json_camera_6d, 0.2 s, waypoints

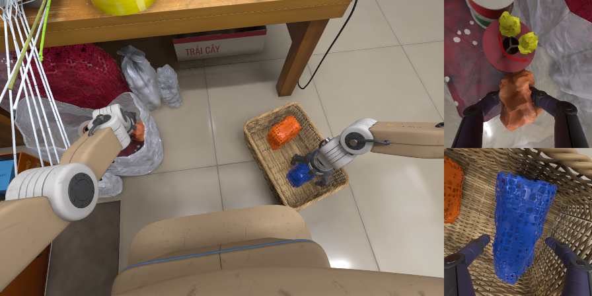R 298 89 776, 1 33 94, 72 65 -24, 91, tips 0 -54 146, 0 53 146. L -330 -66 800, -17 4 98, 19 -98 7, 28, tips 0 23 146, 0 -22 147. Camera 845, 0 -36 -93
{"right": {"position": [0.298, 0.089, 0.776], "rotation": [0.690, -0.686, 0.232, 0.724, 0.648, -0.238], "gripper": 0.091, "thumb": [0.000, -0.054, 0.146], "index": [0.000, 0.053, 0.146]}, "left": {"position": [-0.330, -0.066, 0.800], "rotation": [-0.967, -0.200, -0.157, 0.191, -0.979, 0.071], "gripper": 0.028, "thumb": [0.000, 0.023, 0.146], "index": [0.000, -0.022, 0.147]}}

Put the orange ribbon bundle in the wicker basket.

{"right": {"position": [0.296, 0.085, 0.763], "rotation": [0.697, -0.675, 0.243, 0.717, 0.654, -0.241], "gripper": 0.090, "thumb": [0.000, -0.054, 0.146], "index": [0.000, 0.054, 0.147]}, "left": {"position": [-0.328, -0.066, 0.791], "rotation": [-0.967, -0.200, -0.157, 0.191, -0.979, 0.071], "gripper": 0.024, "thumb": [0.000, 0.021, 0.146], "index": [0.000, -0.020, 0.146]}}
